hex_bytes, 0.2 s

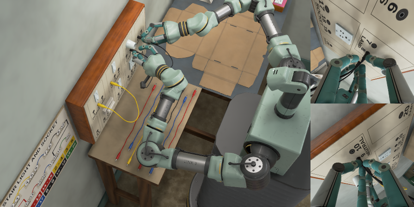R -45 1310 1051, -96 27 -8, 19 42 -89, 5, tips 0 -10 145, 9 5 146, -9 5 145. L -68 1311 975, -59 27 76, -78 -42 -46, 19, tips 0 18 147, 15 -9 146, -15 -9 147. Base. Camera 1660, 0 87 49, 100 0 0

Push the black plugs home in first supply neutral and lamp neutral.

8067D883D800800800FFF8008127F07E47F77EA8187E97EB7FA7FC7F4800800800DCB800800800800800800800800800800800800
